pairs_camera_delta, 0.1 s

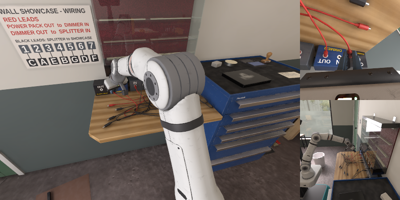R -211 -53 762, -37 39 84, -76 38 -52, 11. Base. Camera 480, 0 -81 -59

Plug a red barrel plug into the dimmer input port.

position x=+5 y=-2 z=+4 rotation rx=-0.1 ry=+14.0 rz=+10.5 grip=-11 | base forward=+0 left=+0 turn_left=+0.0
